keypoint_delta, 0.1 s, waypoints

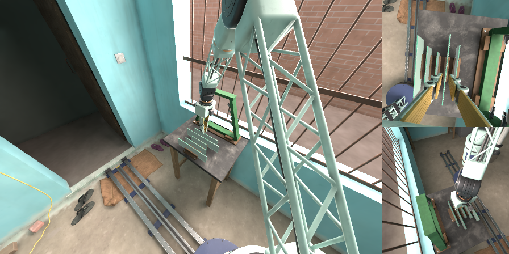R 97 676 705, 0 100 -1, 66 1 75, 24. Base. Camera 848, 0 68 74, 100 0 0

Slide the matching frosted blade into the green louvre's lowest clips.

R500526498500501504500499504 B500501500
